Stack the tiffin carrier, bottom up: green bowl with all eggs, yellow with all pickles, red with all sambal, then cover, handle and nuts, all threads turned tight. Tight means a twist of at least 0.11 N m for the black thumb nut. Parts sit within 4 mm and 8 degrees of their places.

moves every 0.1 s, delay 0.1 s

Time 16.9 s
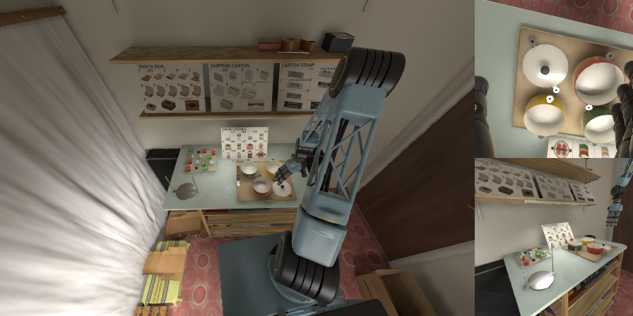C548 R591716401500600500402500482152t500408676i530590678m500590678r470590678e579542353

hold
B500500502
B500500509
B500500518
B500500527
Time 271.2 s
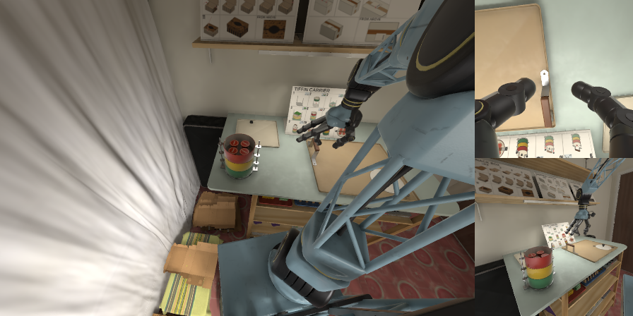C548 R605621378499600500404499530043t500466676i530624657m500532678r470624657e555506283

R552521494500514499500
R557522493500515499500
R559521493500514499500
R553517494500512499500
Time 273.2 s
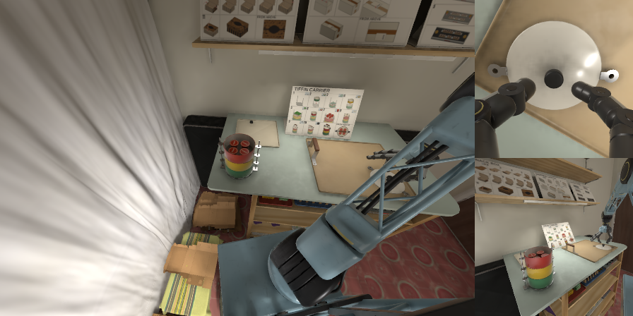C548 R697659366500600500453500588043t500466676i530624657m500532678r470625657e613532312

hold
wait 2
R500504501500501500500
R500508502
R500513502
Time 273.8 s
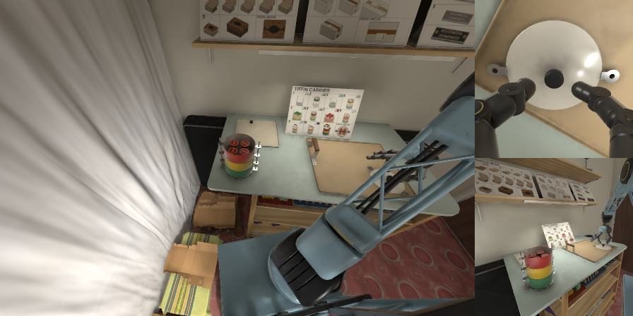C548 R697660366500600500453500588043t500466676i530624657m500532678r470625657e613533313

R499515501
R499514500
R500511500
hold
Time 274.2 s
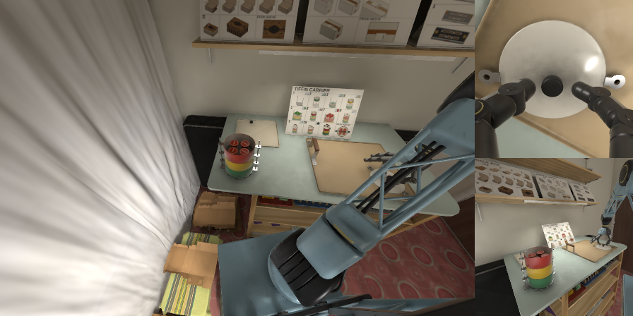C548 R697666367500600500454500589043t500466676i530624657m500532678r470625657e615535314

hold
hold
hold
Rt500501500m500498500
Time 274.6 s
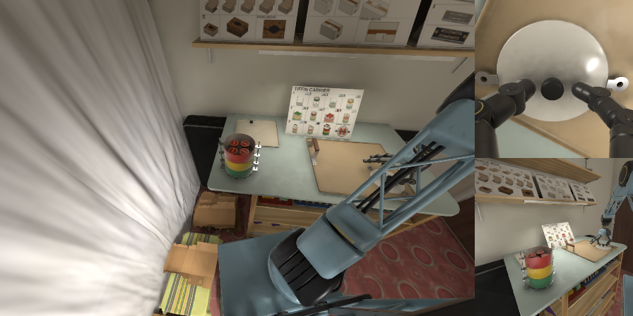C548 R697667367500600500454500589043t500466676i530624657m500532678r470625657e616535314

Rt500505500m500495500
Rt500508500m500491500
Rt500511500m500489500
Rt500512500m500488500
Rt500508500m500497500
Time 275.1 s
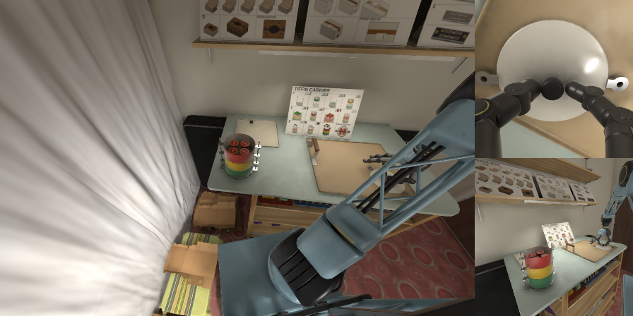C548 R697667367500600500454500589026t500474676i530624657m500523678r470625657e616535314

Rt500501499i500499501m500495498r500498502
Rt500505497i500493506m500487494r500494505
Rt500510495m500479491r500493506
Ri500492506m500481492r500492506
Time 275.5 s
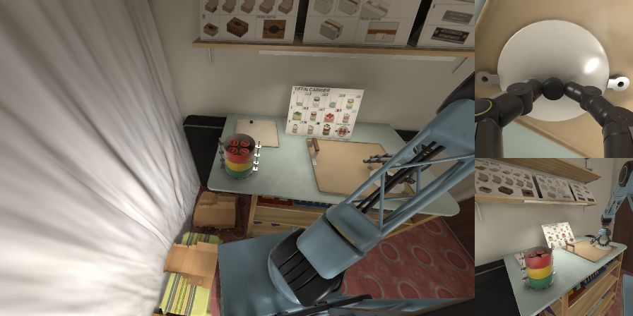C548 R697667367500600500454500589023t500475676i530621660m500521678r470621660e616535314

R499499500t500513495i500492506m500480492r500492506
R497494500t500513496i500492506r500492506
R493487501i500492505r500492505
R481478502i500492505r500492505
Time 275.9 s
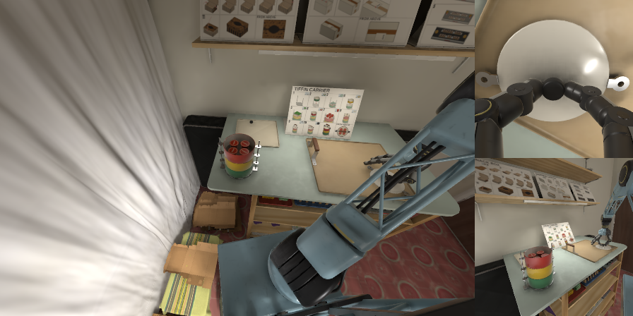C548 R697666367500600500454500589022t500476675i530612667m500521677r470612667e615535314

R467473504500499500500i500492505r500492505
R456471505500498500500i500492505r500492505
R450472505i500492505r500492505
R448475506500498500500i500494503r500493504
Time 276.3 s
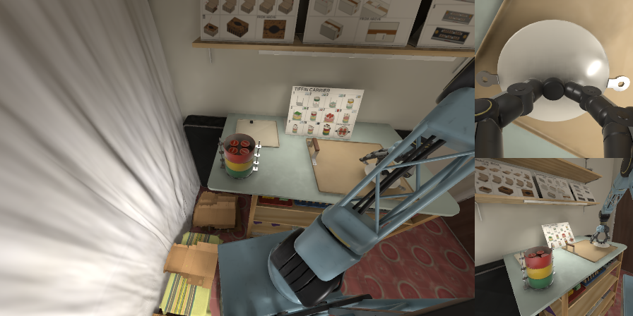C548 R683655368501600500452500588022t500476675i530602673m500521677r470602673e605527311

R446476506
R446477506500498501500
R446478507499498501500i500498500
R446478507499497501500
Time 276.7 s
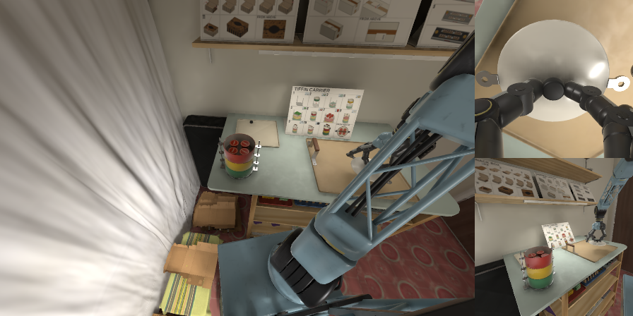C548 R661646371501600501450500587022t500476675i530597676m500521677r470597676e589517305

R445479507500497501500
R445479506500497501500
R445479506499497501500
R446478506499496501500
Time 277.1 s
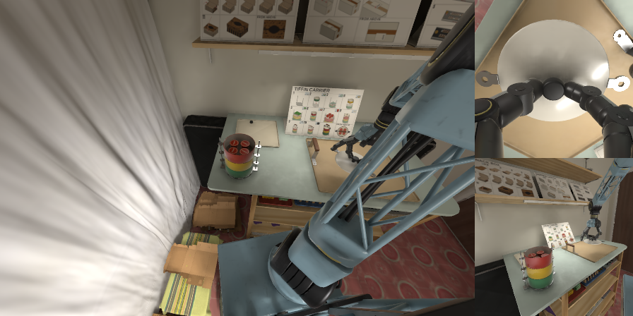C548 R638637374501600501446500584022t500476675i530595676m500521677r470597676e574511297

R446478506500495501500
R446477506500494501500
R447476507499494501500
R448474507499492501500
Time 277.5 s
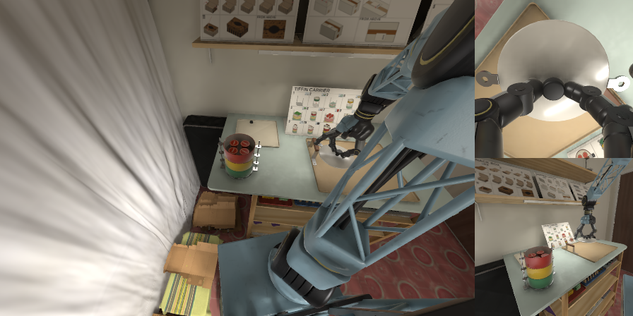C548 R615628376501600500440500580022t500476675i530595676m500521677r470597676e562507289

R448474507500490501500
R447474507500488501500
R447475507499487501500
R447477507499485501500
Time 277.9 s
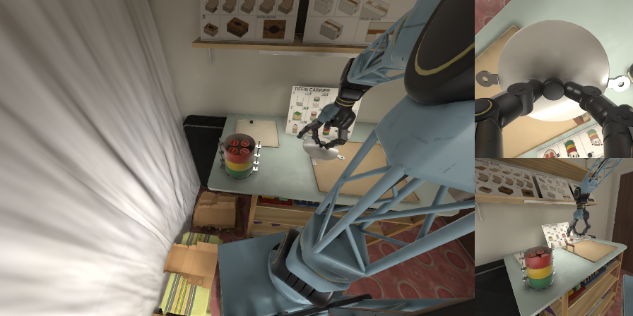C548 R594618379501600500429500571022t500476675i530595676m500521677r470597676e553506280

R446479507500484501500
R444482507500485501500
R443485507500486501500
R443488507499487501500
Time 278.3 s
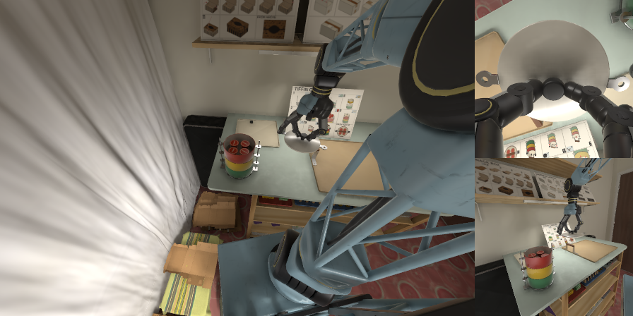C548 R571610381501600500416501554022t500476675i530595676m500521677r470597676e547505274

R443490507500487501500
R443492507500488501500
R443493506500488501500
R442494506500488501500
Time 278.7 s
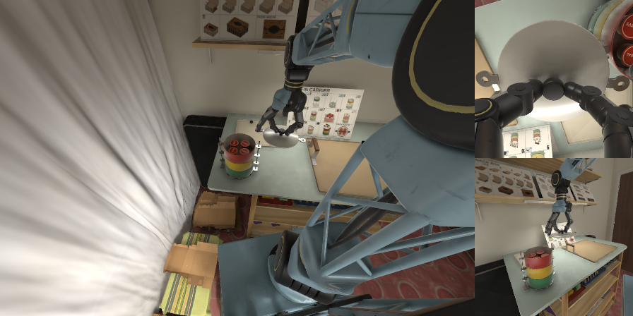C548 R547606384501600500407501538022t500476675i530595676m500521677r470597676e545505273

R442496506500489501500
R442498506500489501500
R443500507500490501500
R446504506500490501500
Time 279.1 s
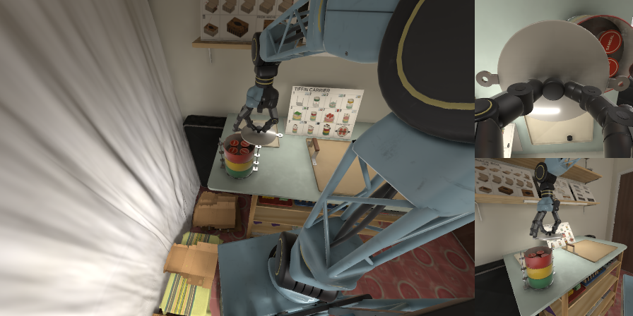C548 R520605387501600500402501521022t500476675i530595676m500521677r470597676e545505278

R453508505500492501500
R468510503500494501500
R483510502
R494506501
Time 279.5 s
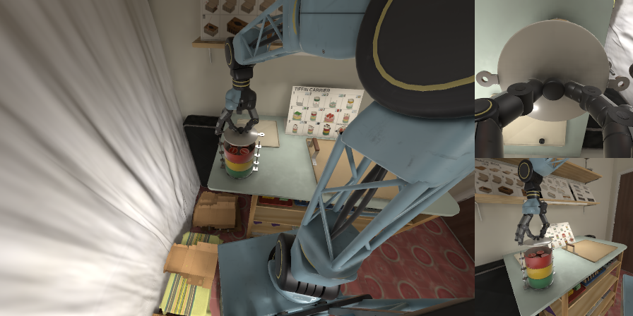C548 R506608388501600499401501512022t500476675i530595676m500521677r470597676e545506284

hold
hold
hold
hold
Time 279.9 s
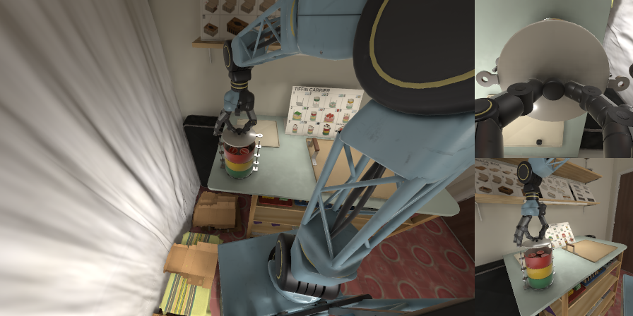C548 R505609388500600500401500512022t500476675i530595676m500521677r470597676e545506285

R500505500
R501510501499500500500
R501513501
R501513501
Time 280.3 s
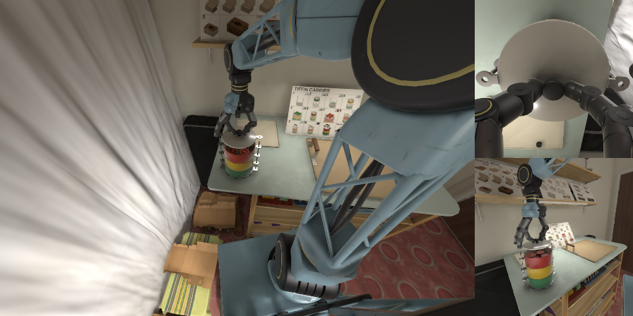C548 R505612388500600499401500512022t500476675i530595676m500521677r470597676e545506286

R500511500
R500509500
R500507500
R501506500
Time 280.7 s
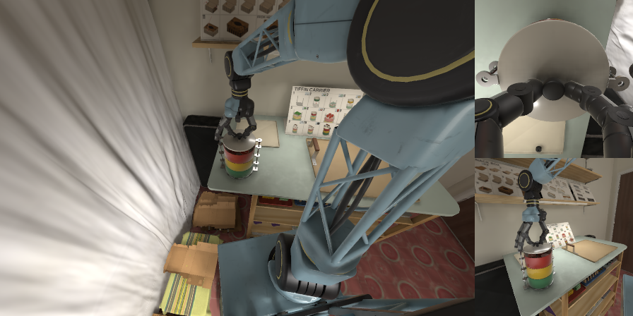C548 R506616389500600499401500512022t500476675i530595676m500521677r470597676e546507289

hold
R500501500
hold
hold
